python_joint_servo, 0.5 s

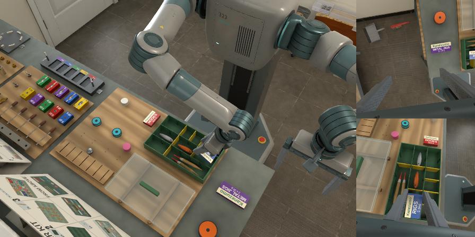R joints 101 -13 -108 86 -76 97 3, 489 95 101, 1 -45 -90, -100 -1 0, 41. L joints 105 69 -83 113 -77 107 -134, 494 422 259, 0 0 -100, 0 -100 0, 128. Torso joints 652. Base. Camera 975 352 1053, -46 -34 -82, -57 82 -1
right.servo_j([1.763, -0.220, -1.879, 1.492, -1.320, 1.702, 0.058])
right.gripper.move(0.041)
left.servo_j([1.825, 1.209, -1.451, 1.979, -1.342, 1.860, -2.333])
left.gripper.move(0.128)
torso.move(0.652)
base.move(0.000, 0.000, 0.000)

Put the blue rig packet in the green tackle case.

right.servo_j([1.734, -0.222, -1.912, 1.494, -1.347, 1.665, 0.064])
right.gripper.move(0.036)
base.move(0.000, 0.000, 0.001)
